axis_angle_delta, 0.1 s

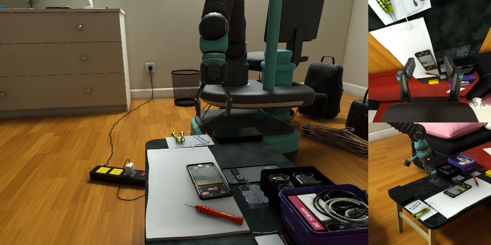R 306 611 132, 5 26 -96, -98 21 1, 68. Camera 478 1311 350, -12 -94 -32, -99 13 -2

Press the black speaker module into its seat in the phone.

position: -3.1 4.6 0.0; rotation: 0.15 -0.43 0.89 11.2; gripper: 6.2
